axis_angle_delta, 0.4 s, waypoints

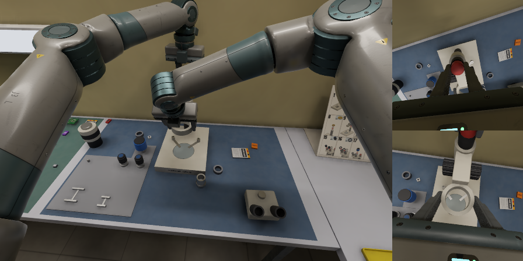R 634 105 165, 53 -1 -85, -2 -100 0, 80. L 763 103 246, 0 0 -100, -14 -99 0, 33. Base. Camera 140 8 580, 75 7 -66, 9 -100 0

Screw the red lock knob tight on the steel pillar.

right position: 0.0 0.0 -0.1; rotation: 0.36 0.91 -0.22 0.1; gripper: 7.8
left position: 0.0 0.0 -0.1; rotation: 0.00 0.00 -1.00 55.4; gripper: 2.3
base: 0.0 0.0 0.0
